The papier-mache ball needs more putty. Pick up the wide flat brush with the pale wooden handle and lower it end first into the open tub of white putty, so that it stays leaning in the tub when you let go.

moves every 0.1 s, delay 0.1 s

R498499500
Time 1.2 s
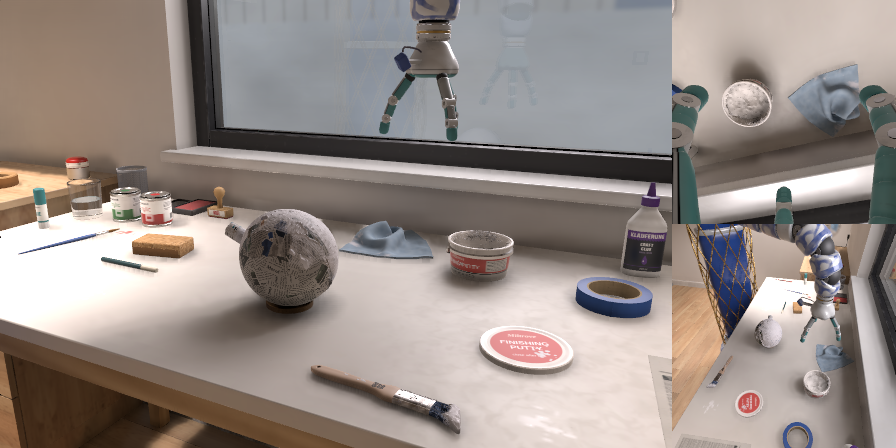C516 R541528511500600500469500595142t500418647i571541647m429541647e489436475

hold
hold
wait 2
R497498499
hold
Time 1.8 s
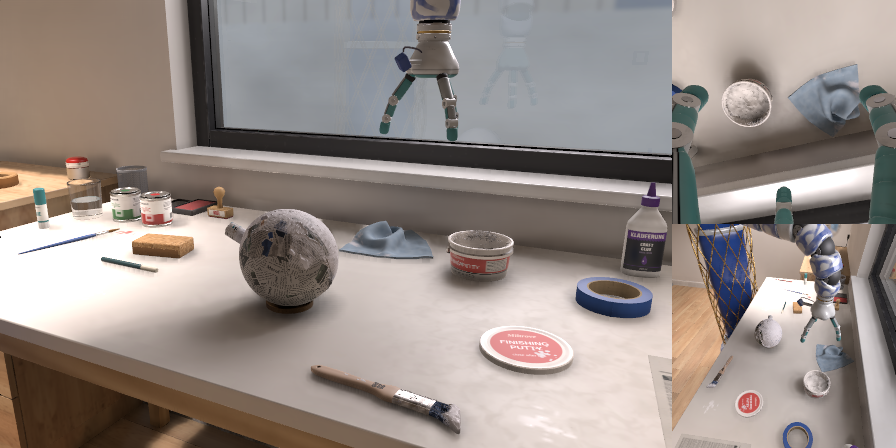C516 R541528511500600500469500595142t500418647i571541647m429541647e489435475

hold
hold
R498500499t500501500i499500500m501500500
R497504494501502500500t500512500i490494500m510494500
R495508489501505500500
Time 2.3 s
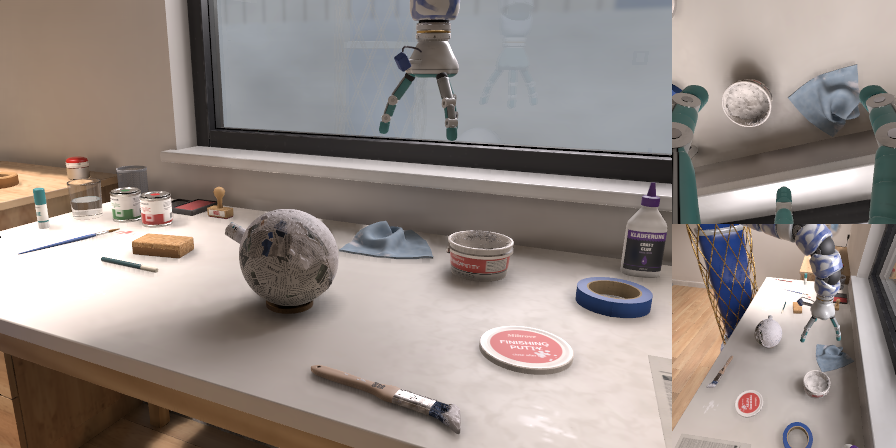C516 R541528511500600500469500595142t500418647i571541647m429541647e489435475

R495512483502507501500t500510499i491495499m509495499e501520475
R493515479502508501500t500507499i491495499m509495499
R492518475502509502500t500506500i490495500m510494500
R493519473503511501500t500505500i490494500m510494500
R491522470503511502500t500506500i489494500m511494500e488540470
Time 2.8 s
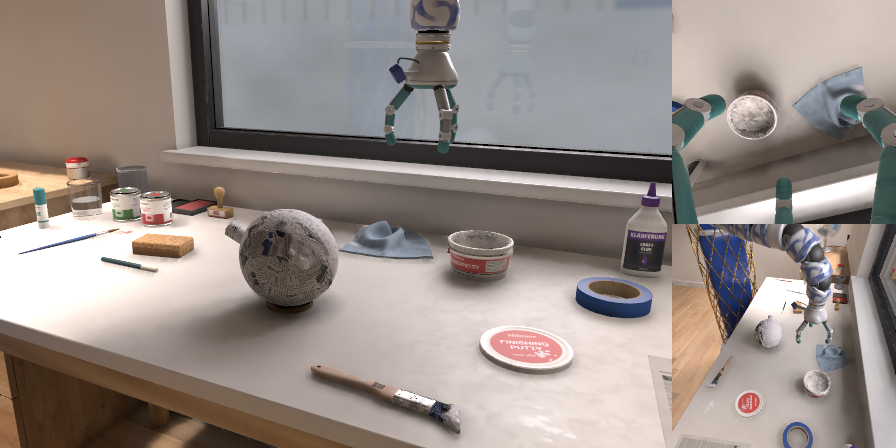C516 R539533505499600502478498598111t500435646i554531646m446531646e488444465

R492521468503512501500t500507500i490494500m510494500e486539471
R492521467502511501500t500508500i490494499m510494499
R490523464502512501500t500509500i490494495m510494495
R490522461501512501500t500509500i490494491m510494491
R488525459501513501500t500509500i489493488m511493488e479535477
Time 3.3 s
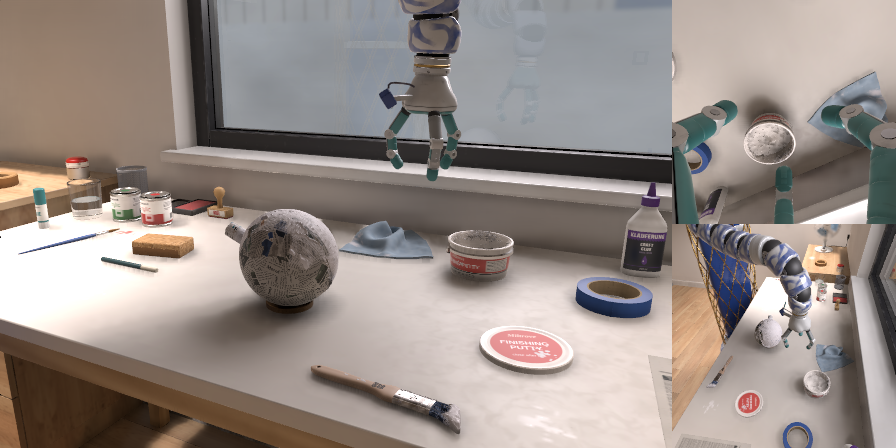C516 R536542491498600506495494600079t500446646i538522645m462522645e481462454

R488524455501513501500t500512495i496497494m504498494e479527473
R486525452501514501500t500512491i496498495m504498495e476527474
R485524448500514500500t500512489e472528478
R481526445500514500500t500510494i496498498m504498498
R480524442499514500500t500511499i488493493m512493493
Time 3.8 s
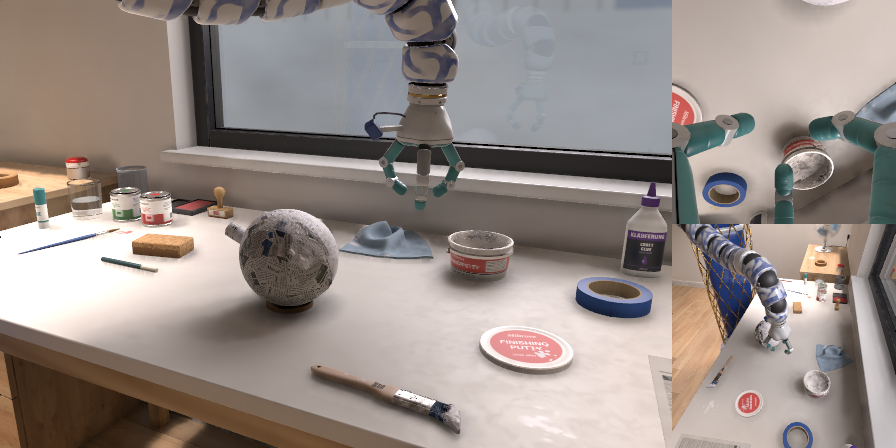C516 R531552472498600508514492599050t500464638i528516633m472516633e471476444

R478524440499514500500t500498502i500500499m500500499e469527484
R477523439498514499500t500499497i502501501m498501501e468524486
R475521439498513499500t500496497i506503503m494503503
R471521441498512499500t500500497
R469519442497511499500t500500498
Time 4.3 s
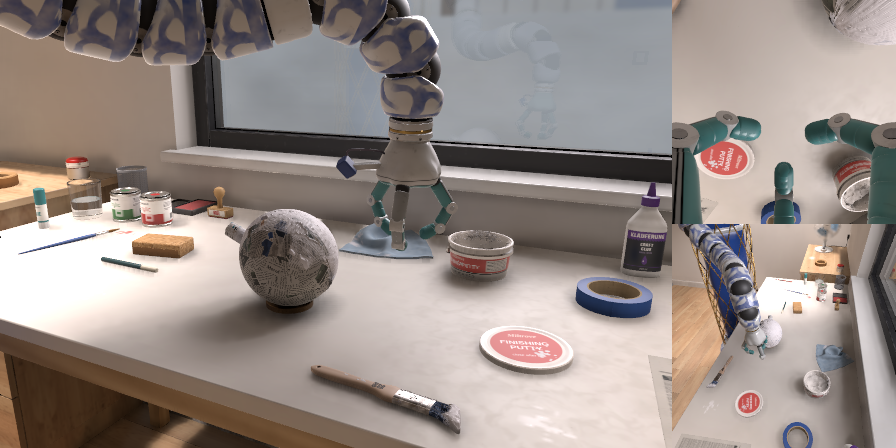C516 R523562447500600508533492594044t500469634i525515632m475514632e457488438

R467519444496510500500
R464517446496509500500
R462518449495508501500
R462515454495507501500
R465514462496506502500
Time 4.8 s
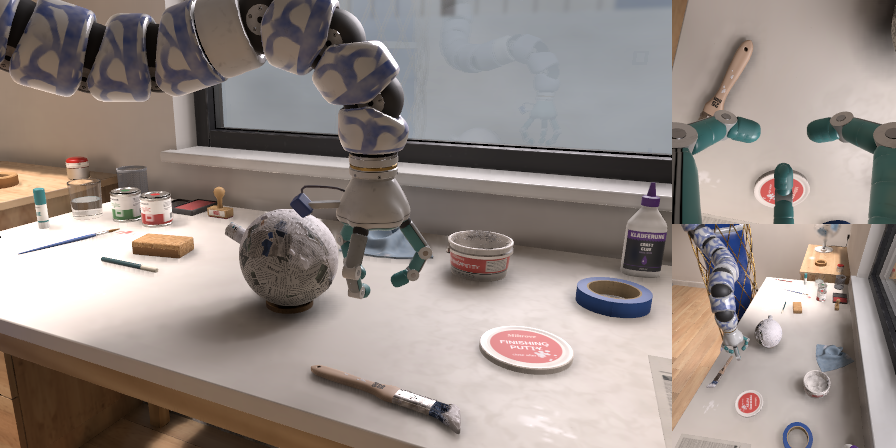C516 R509570424502600505547495588045t500469632i527515632m473515633e443498432

R470512470497504502500e479511495
R479507480497503501500e487504500
R487504490e493501503
R493502496
hold
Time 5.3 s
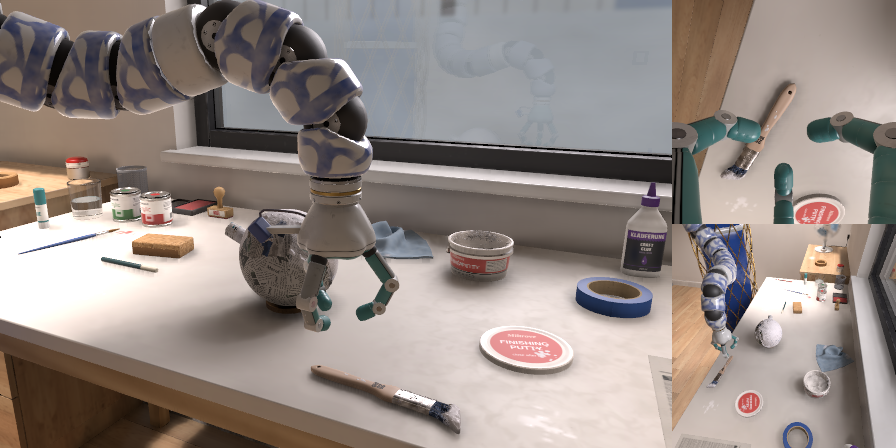C516 R498575412501600501552499585045t500469632i527515632m473515633e435503430

hold
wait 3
R498499501
R498498501
hold
hold
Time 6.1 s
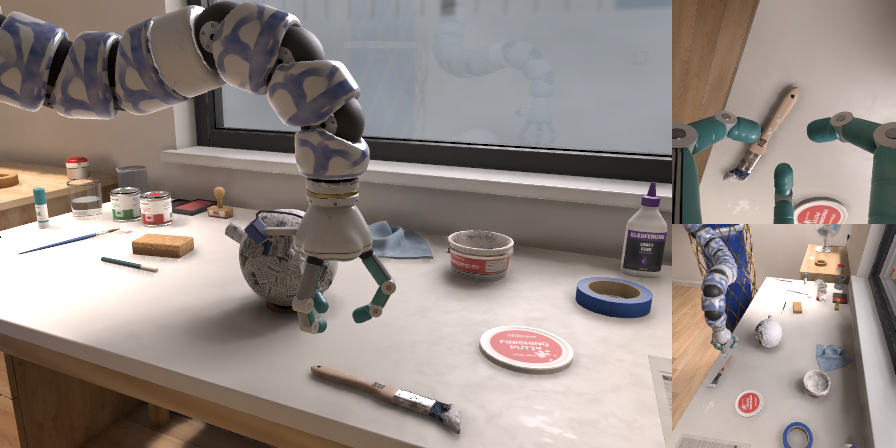C516 R498575411500600500552500585045t500469632i527515632m473515633e434503430

hold
R500507501
R501516501
R501527502500501500500
R501533502500502500500
R501534501
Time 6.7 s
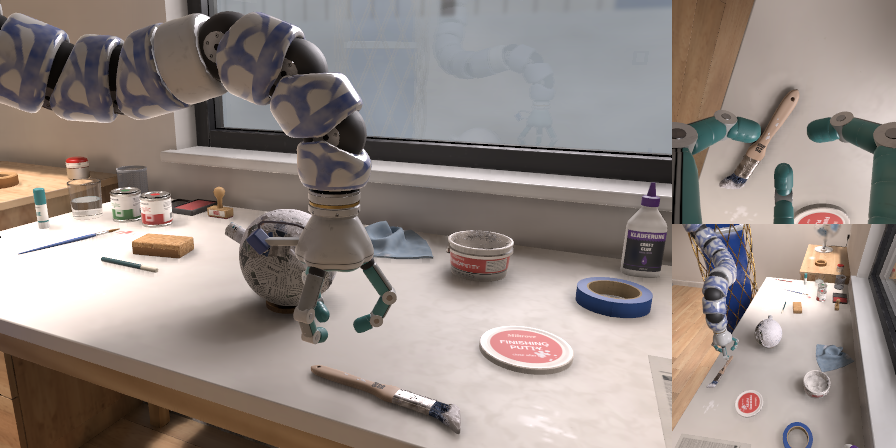C516 R498580412499600500552500585045t500469632i527515633m473515633e435505429

R500531501
R499524501
R500516501
R499509501
hold
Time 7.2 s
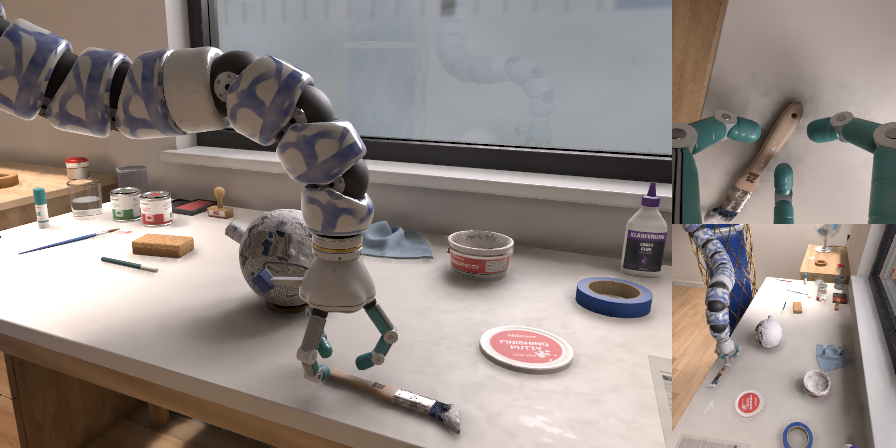C516 R499592412499600500554501584046t500469632i527515633m473515633e435509426

R499501501
hold
hold
hold
R499500500
R499502500
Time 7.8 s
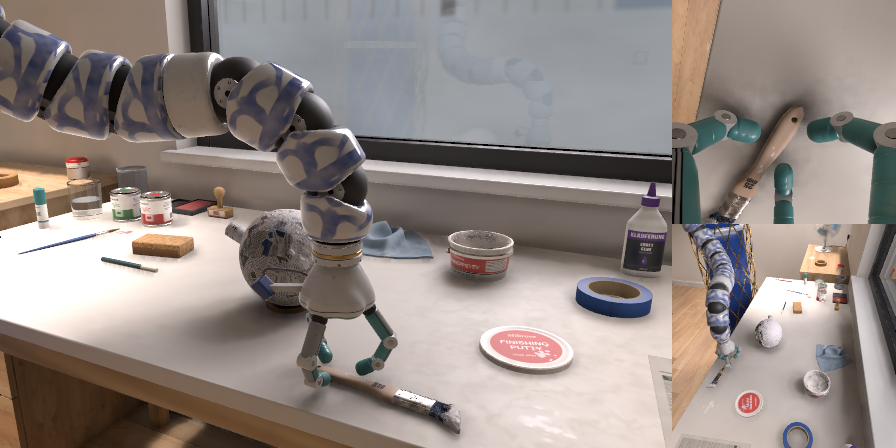C516 R499593412500600500554500584046t500469632i527515633m473515633e435510426

R499503500
R499504501
R499505501
R499505500
R499505500
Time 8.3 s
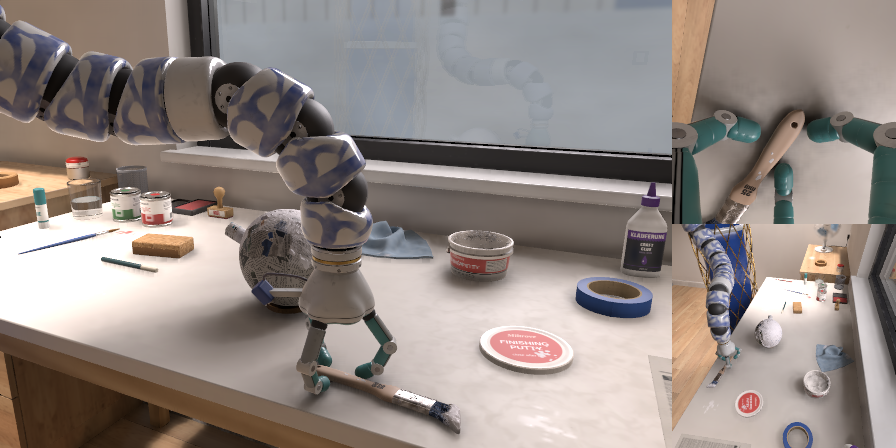C516 R499595412500600500554500584045t500469632i527515632m473515632e435510425

R499499500
Ri500501501m500501501
hold
hold
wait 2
Rt500504501i496498501m504498501
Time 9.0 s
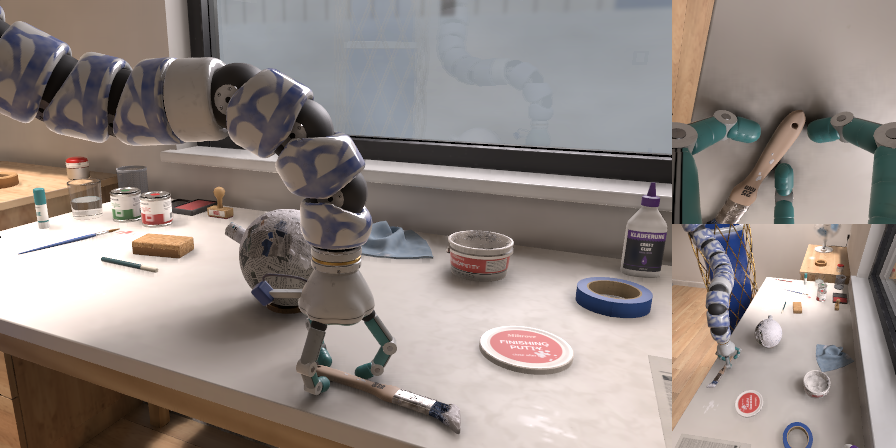C516 R499595412500600500554500584046t500469632i527515632m474515632e435510425

Ri496498500m504498500
Rt500504500i496497500m504497500
Rt500505500i495497500m504497500
Rm504497500
Rt500504500i496498500m504498500
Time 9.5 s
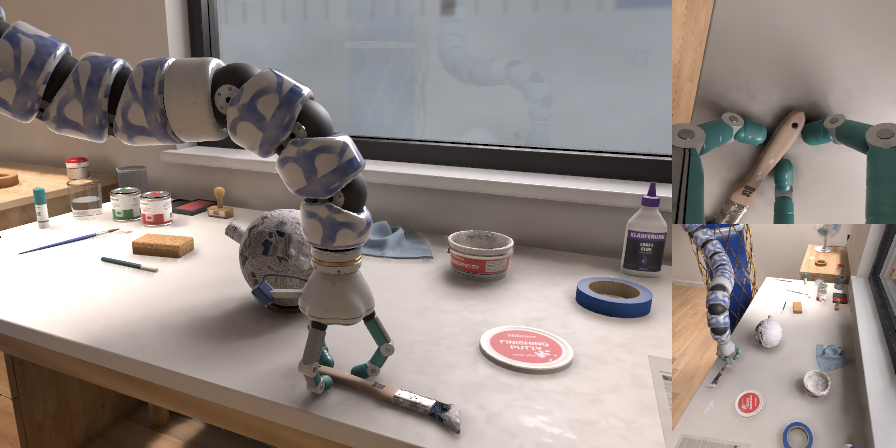C516 R499595412500600500554500584033t500475633i521512633m479512633e435510425

Rt500503500i496498500m504498500
Rt500503500i496498500m504498500
R499500500t500503500i496498500m504498500
Rt500499500i496497500m502499500
Rt500500499i499499499m501499499
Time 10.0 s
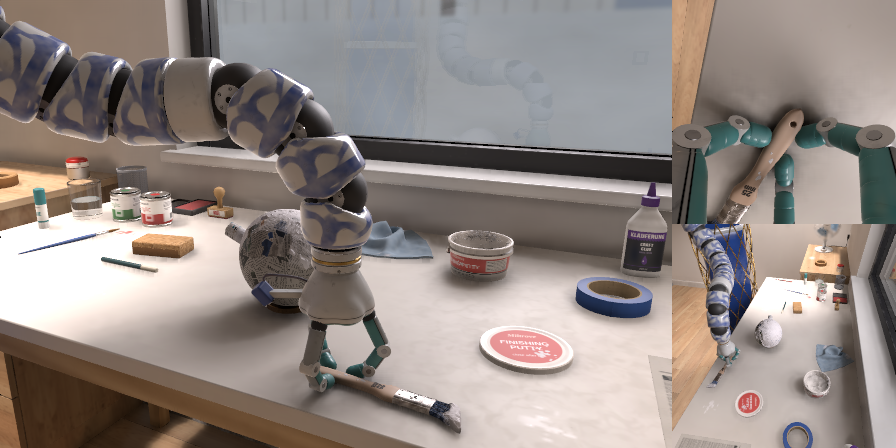C516 R499595412500600500554500584023t500479633i516510633m484510633e435510425

Rt500503498i497498497m504497497
Rt500506497i495497496m506496496
hold
Rt500506498i496496498m504496498
hold
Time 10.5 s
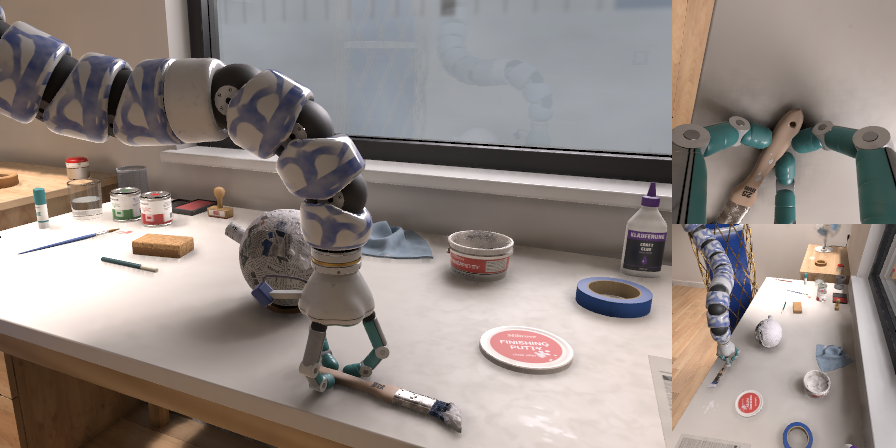C516 R499595412500600500554500584017t500480632i512509630m488509631e435511425

R499500501t500506497i498496499m502495498
hold
hold
hold
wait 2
R499496501i499495498m502495498
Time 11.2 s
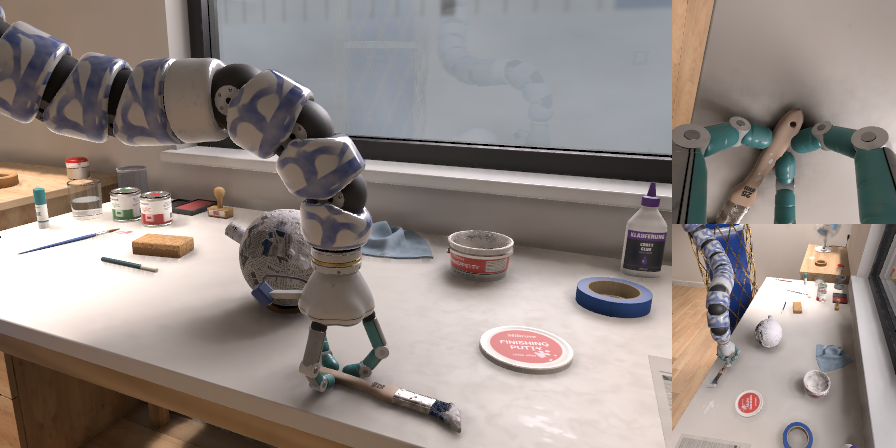C516 R499595412500600500554500584017t500480632i512508631m488508631e435511425

R499492501
R499486500
R499481500
R499475501
R498471501
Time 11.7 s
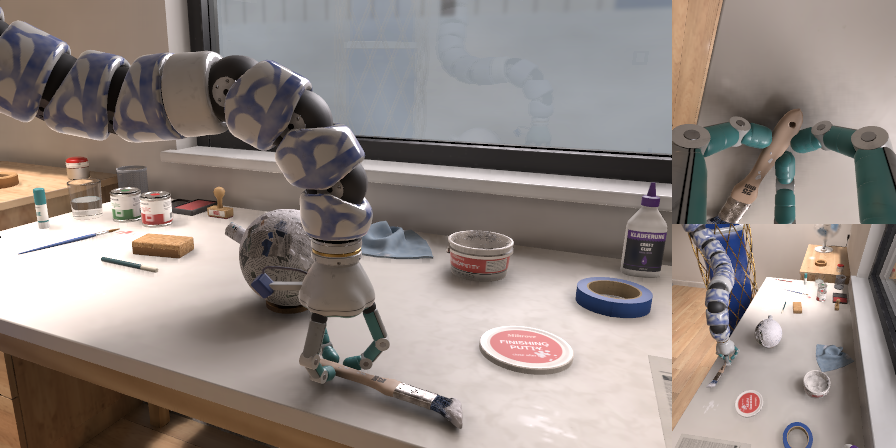C516 R499592411500600500554500584017t500480632i512508631m488508631e435509426

R499469501i500495499m501494498
R500472501
R499481501
R499490501500500500500
hold
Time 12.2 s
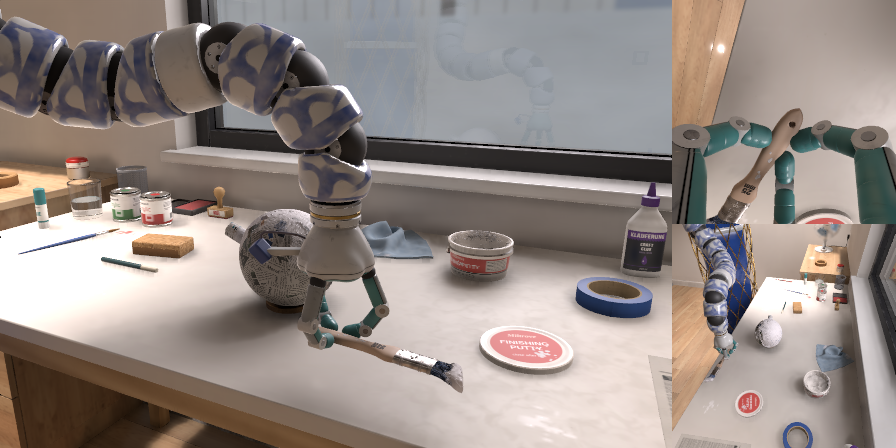C516 R498581412500600500554500584017t500480632i512508631m488508631e434506428

R499498500
hold
hold
R503493508501502500500
R508486517502503501500
R513478528504505501500
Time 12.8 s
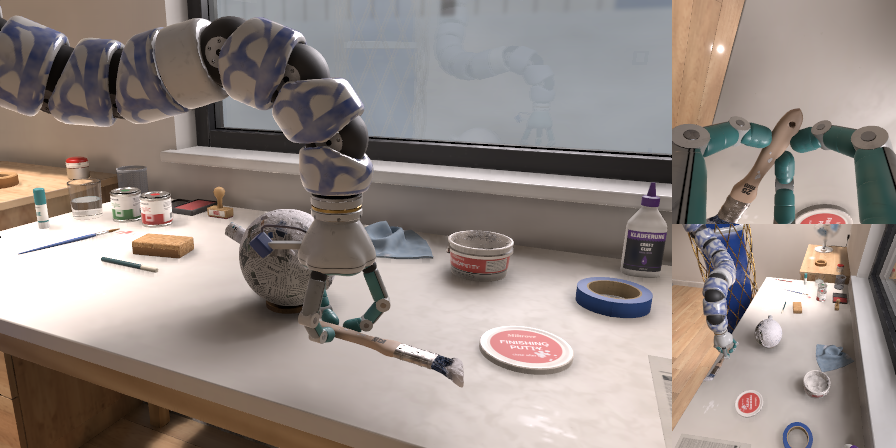C516 R499579413500600501555499584017t500480632i512508631m488508631e435505429

R516472536505507501500e519476517
R519467542506508501500e522466522
R521464546507509501500e524458524
R523462548507509502500e526456520
R523461549508509502500e524460515
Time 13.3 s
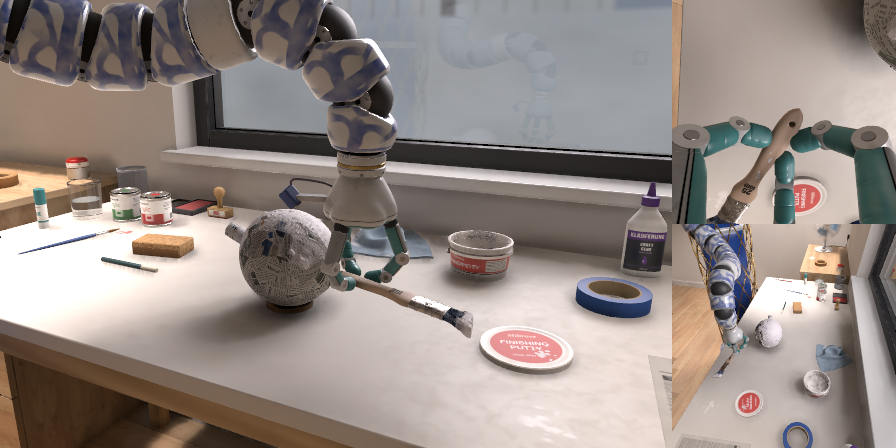C516 R507568429499600508563494577017t500480632i512508631m487508631e442494436

R523460549508510501500e522465510
R522461550508510501500e520472507
R522461549508510501500
R523461549508509501500t500507496i501495500
R522462549508509502500
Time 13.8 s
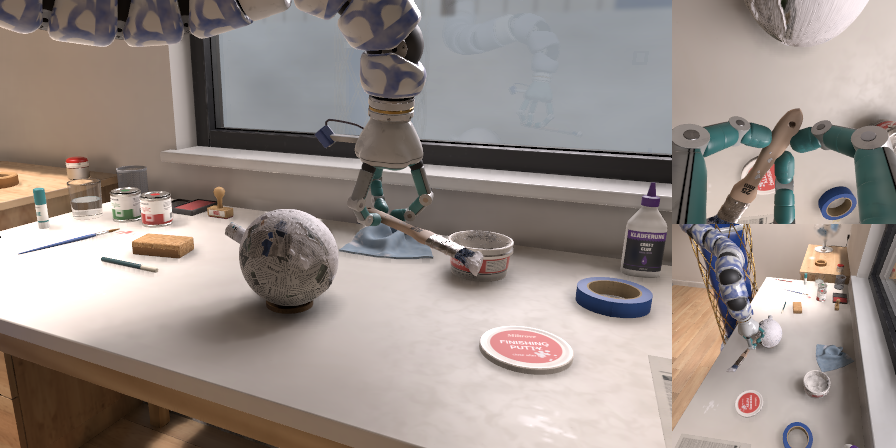C516 R517551450499598519574488567017t500480632i512508631m487508631e451480441

R522462549508509502500
R523461549508510501500
R522462549508510501500e524481497
R521462549508510501500
R522461549508510501500
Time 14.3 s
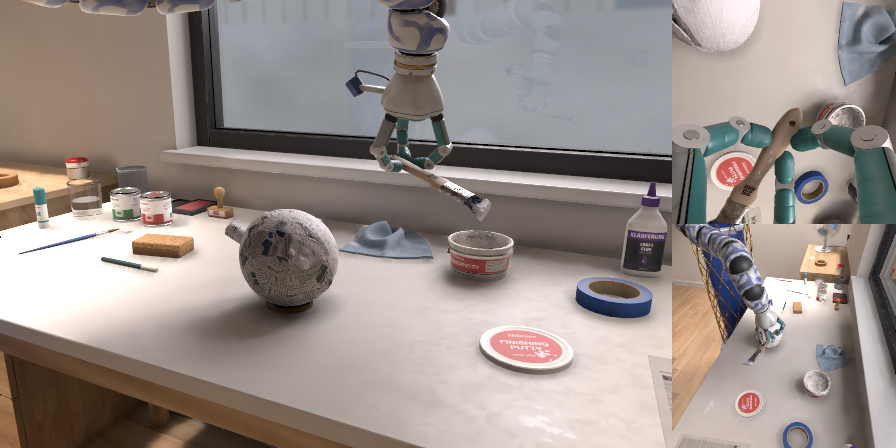C516 R527536470499596529582484555017t500480632i513507631m488508631e461469441

R521463550508509501500
R522462549508509501500
R522463548509510501500
R522462547509510501500
R520463547509510501500
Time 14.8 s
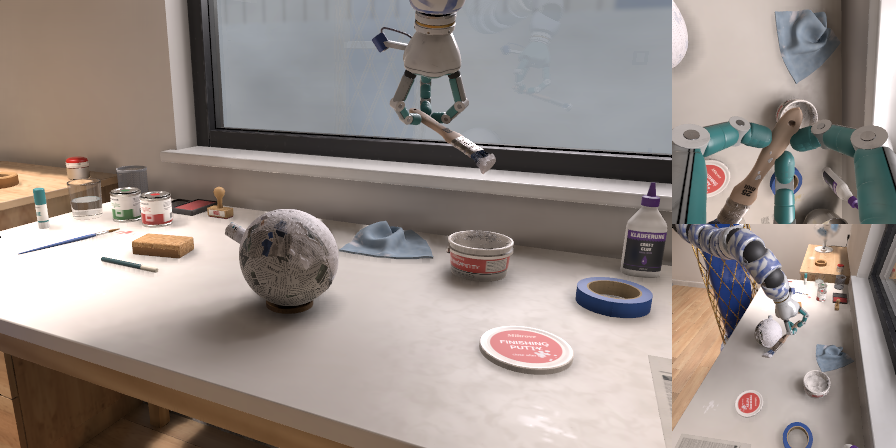C516 R537521491502592539589481541017t500480632i513507631m488508631e473459438

R521463548508509501500
R522462547508510501500
R521462549508509501500
R523460550509510501500
R523461550508510501500
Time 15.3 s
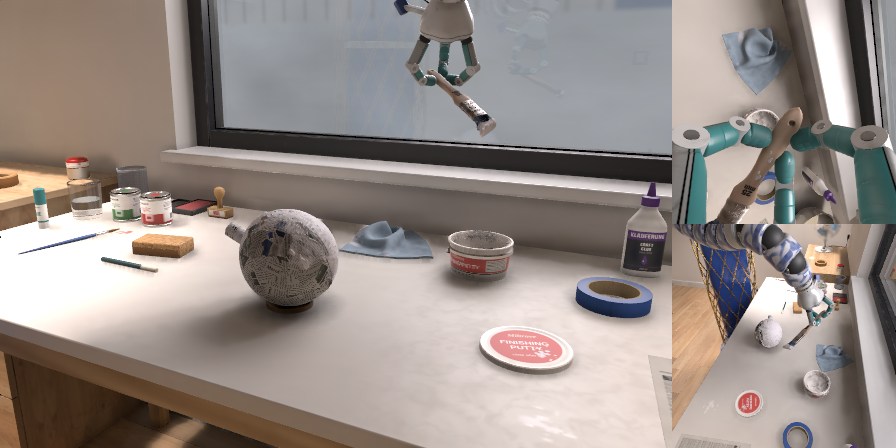C516 R546506510505588547594480527017t500480632i513507631m488508631e485447440

R523461551508510501500
R523460550508510500500
R522462547508510500500
R520465544507509500500
R517469537506508500500
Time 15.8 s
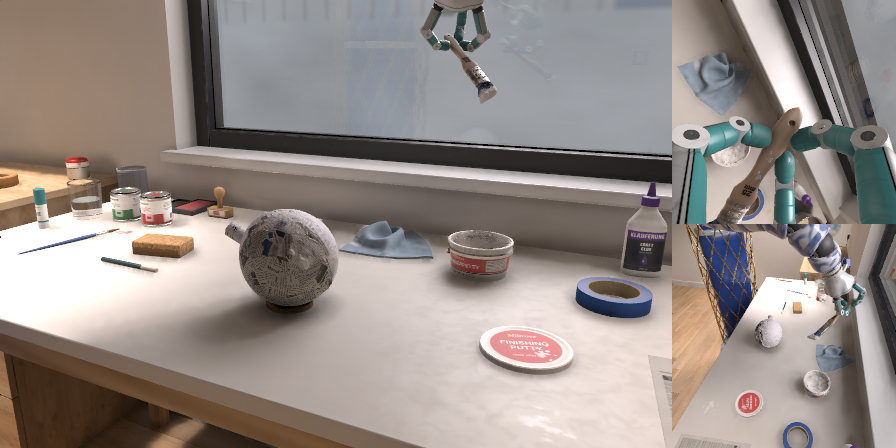C516 R556491531510583555597480512017t500480632i513507631m488508631e495430449

R513474531505507500500
R509482520
R503489512
hold
R499498502
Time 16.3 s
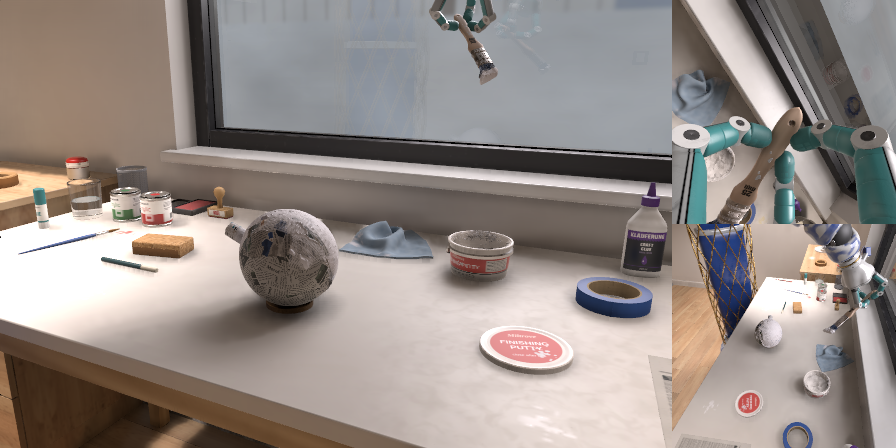C516 R561483540514580559598480504017t500480632i513507631m488508631e498420458

hold
hold
hold
R498500500
R498503500
R498507500e501508500
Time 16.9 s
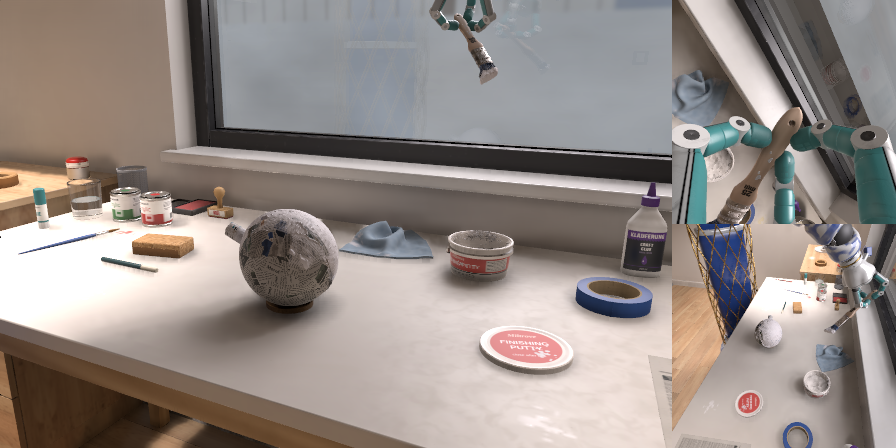C516 R561483541514580559598480504017t500480632i513507631m488508631e498419458

R497513501
R498518501e501519501
R498523501e501524501
R498529500e501530501
R498532500e501532501
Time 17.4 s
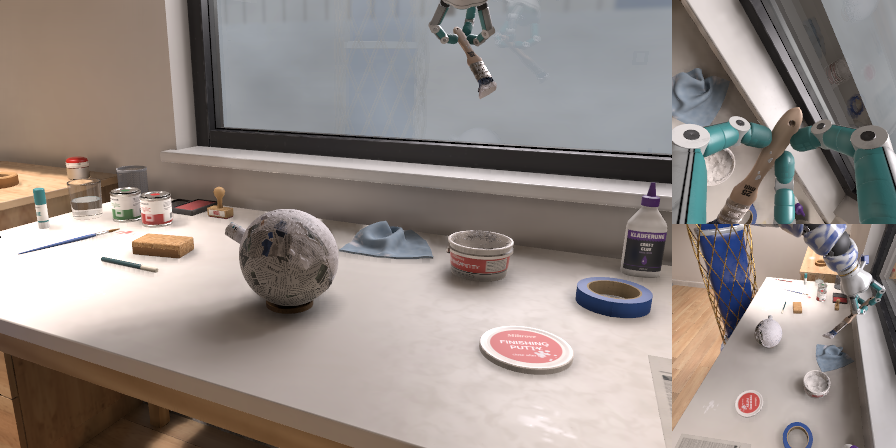C516 R561490541514580559598480504017t500480632i513507631m488508631e498425458

R498531500e501532501
R498530501e501531501
R498530501e501531501
R498530501t500507495i500495498m500495498e501530501
R498529501500500500500e501529501
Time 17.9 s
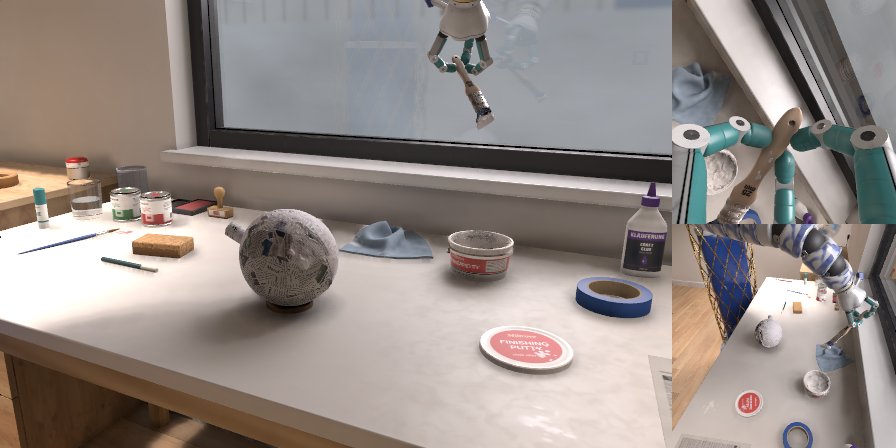C516 R561504541514580559598480504017t500480632i513507631m488508631e498438458

R498528501e501529501
R498528500e501529501
R498528500e501530501
R498528500e501530501
R498530500e501531501
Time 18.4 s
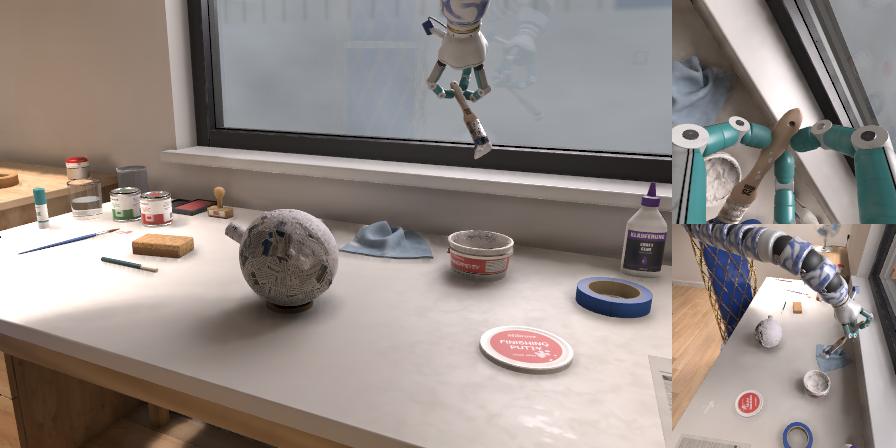C516 R561516541514580559598480504017t500480632i512507631m487508631e498451458

R499530500e501530501
R499529501e501529501
R498529501e501529501
R498529501e501530501
R498529500e501530501
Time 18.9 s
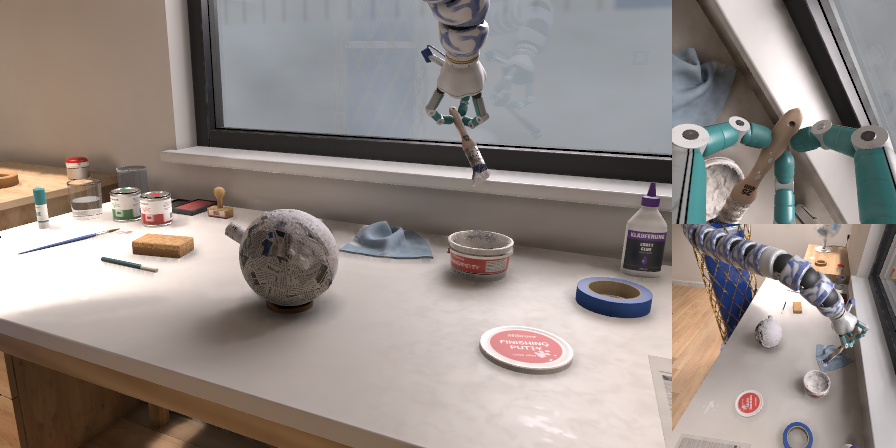C516 R561529541514579559598480504017t500480632i512507631m487508631e498463458

R498529500e501530501
R498528500e501529501
R499528500e501529501
R499526500e501529501
R498524501e501527501
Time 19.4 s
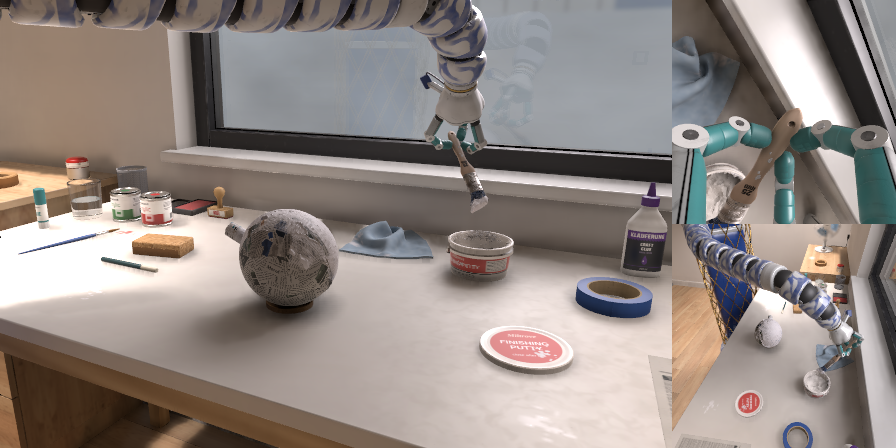C516 R561541541514580559598480504017t500480632i512507631m487508631e498476458

R498519501e501522501
R498513501e501516502
R499507500e501509502
Re501504502
R498501500
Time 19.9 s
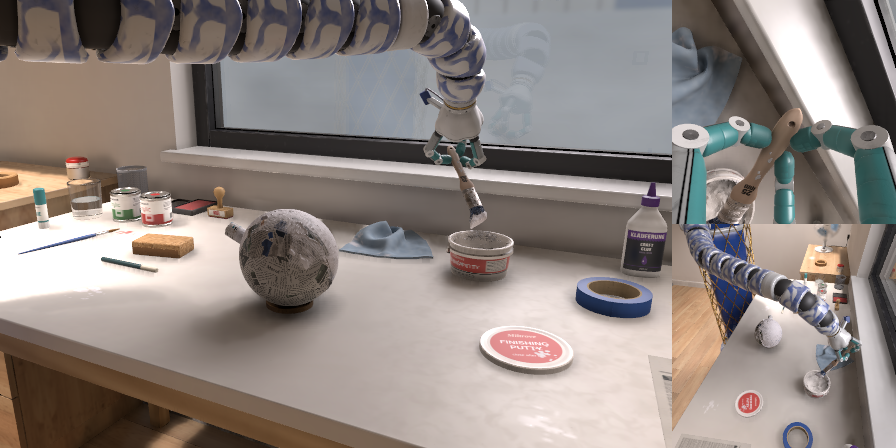C516 R561548541514580559598480504017t500480632i512507631m487508631e498484458

hold
hold
R499505500
R499510499
R499517498501500500500
R500522496
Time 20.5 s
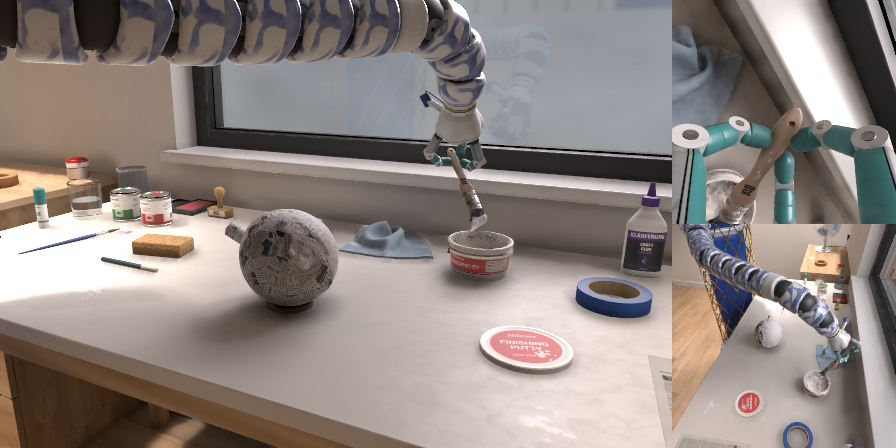C516 R561549541514580559598480504017t500480632i512507631m487508631e498486458

R501525494
R501525494
R501522495
R500519495501500499500
R501516492
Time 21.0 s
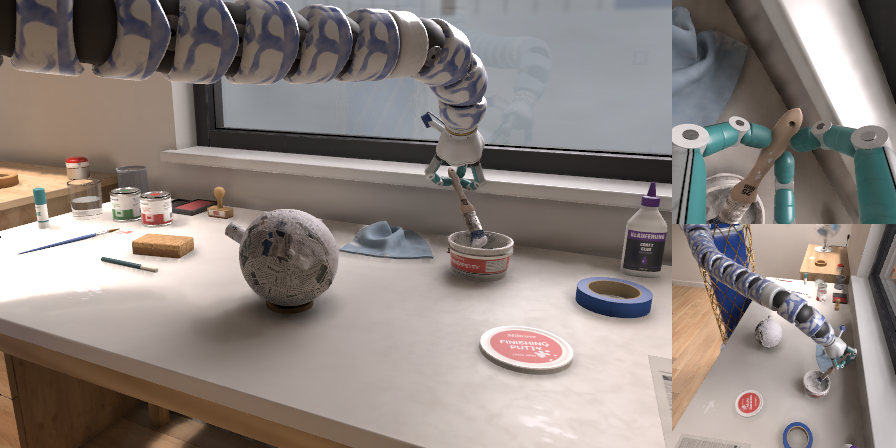C516 R561559538514579560598480504017t500480632i512507631m487508631e498494458

R501514490
R501513490
R500512490
R500510492
R500508493
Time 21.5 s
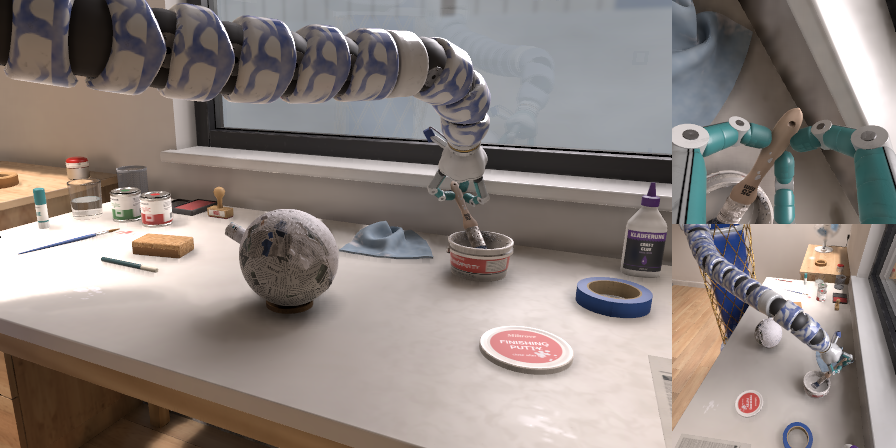C516 R563566535514578560598480503017t500480632i512507631m487508631e498500455

R500507494
R499506495
R499504496
R499503497
hold
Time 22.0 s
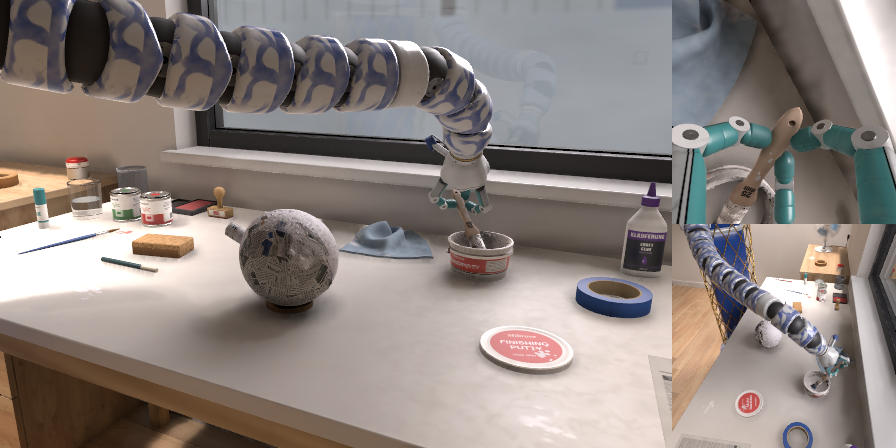C516 R563569532514578560598480503017t500480632i513507631m487508631e498503453

hold
hold
hold
hold
hold
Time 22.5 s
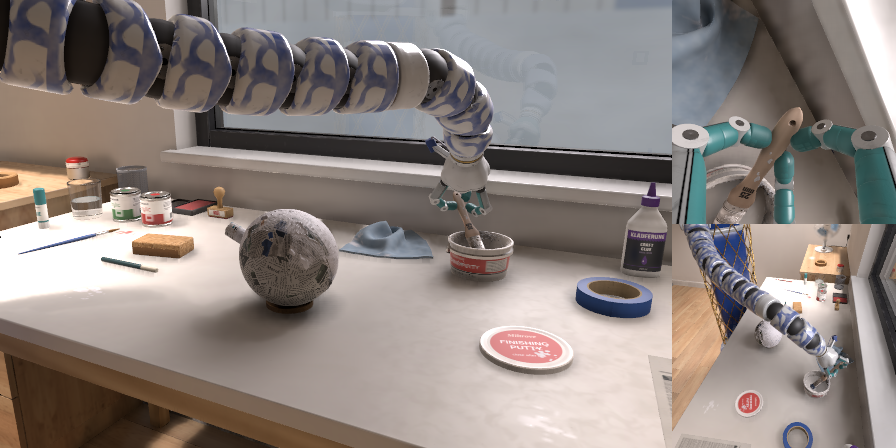C516 R563569532514578560598480503017t500480632i513508631m487507631e498504453

hold
Rt500507496i499496499m501496499
Rt500503499i500498500m500498500
Rt500499500i500501500m499500500
Rt500497500i502501500m498501500
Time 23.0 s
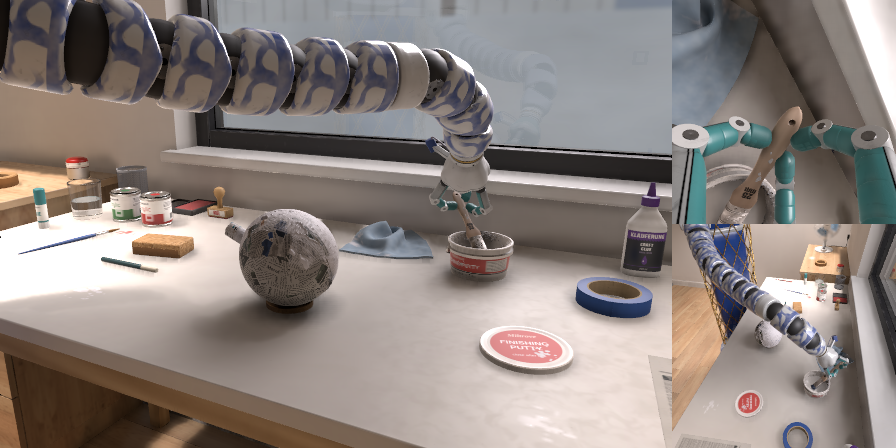C516 R563569532514578560598480503018t500479632i513508632m488508631e498504453

Rt500496500i504502500m495501500
Rt500494500i508504500m491503500
Rt500497501i507504501m492504501
Ri505503501m495503501
Rt500501500
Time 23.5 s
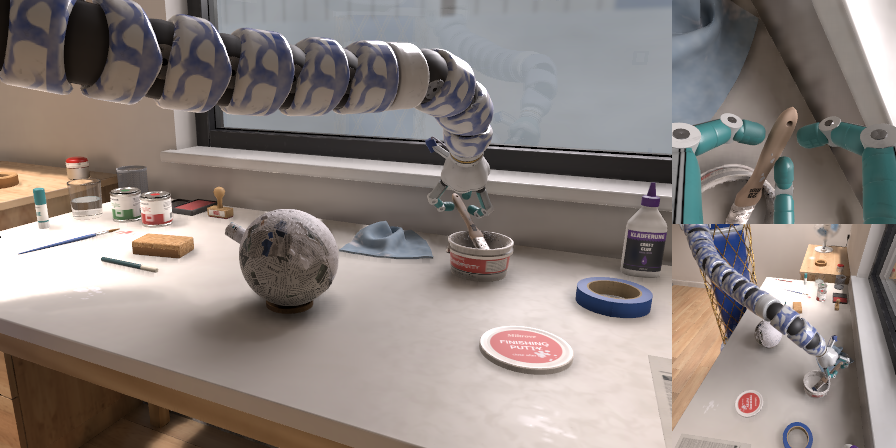C516 R563569532514578560598480503032t500473632i519511632m480511631e498504453

hold
Ri501501500
R498497499i501501500m499501500
R497493496
R497487493i501500500
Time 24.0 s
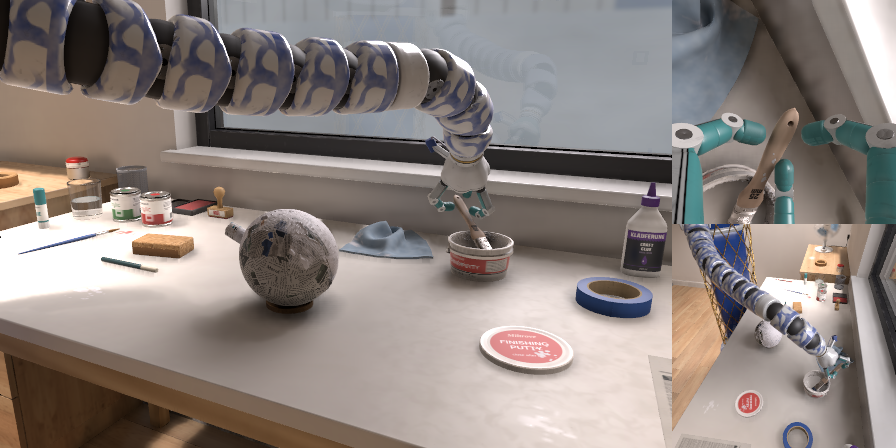C516 R563569532514578560598480503035t500474632i522513632m478513632e497504453

R496481490t500499500i501500500m499500500
R495474487t500497500i503501500m497501500
R496466484
R495460484
R496456486i501501500
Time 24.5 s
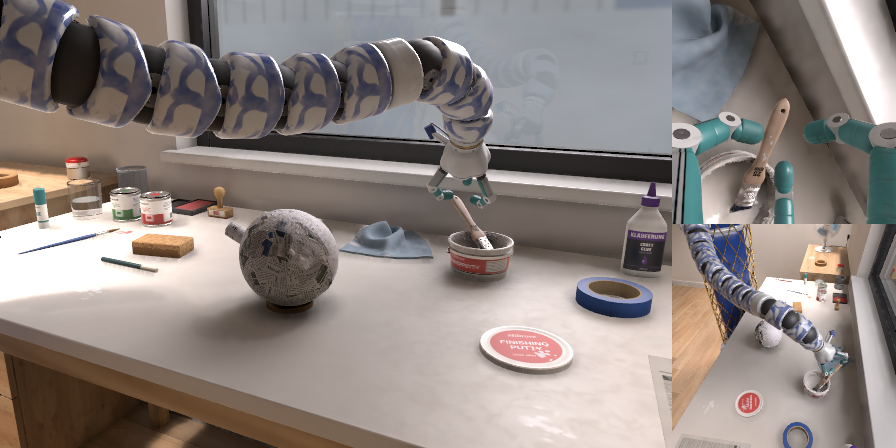C516 R562561527515578560598479503040t500472632i525514633m475514632e495508450

R497458490
R497463493
R499473496
R499483498
hold
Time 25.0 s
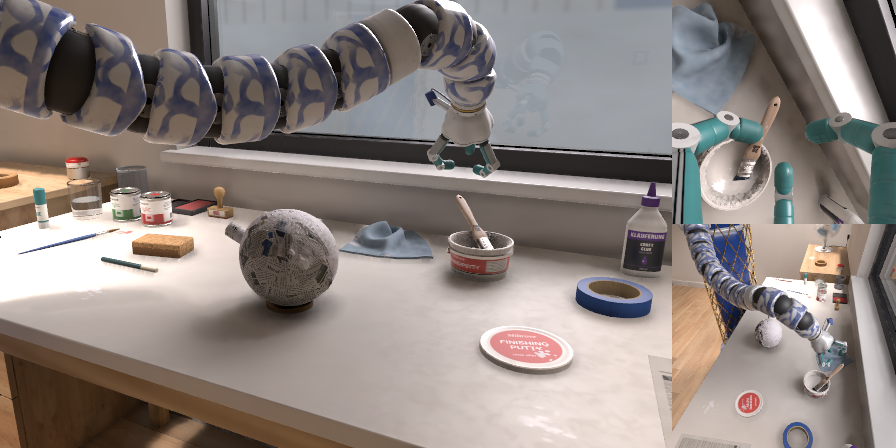C516 R561545523515578560598479503042t500471632i525515633m475514632e494504447

hold
hold
hold
hold
hold
